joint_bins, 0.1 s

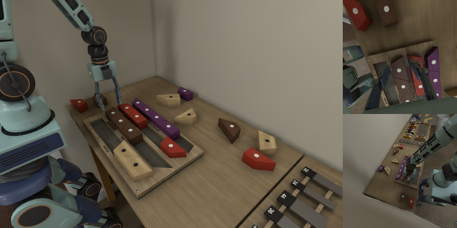R joints -14 10 -3 141 -1 29 -79, 321 55 87, 0 -2 -100, 100 3 0, 66. Torso joints 382. Base. Camera 75 -695 537, 50 65 -57, 78 -62 -3

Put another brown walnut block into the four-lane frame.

115 131 133 123 125 129 147 122 128 128 128 128
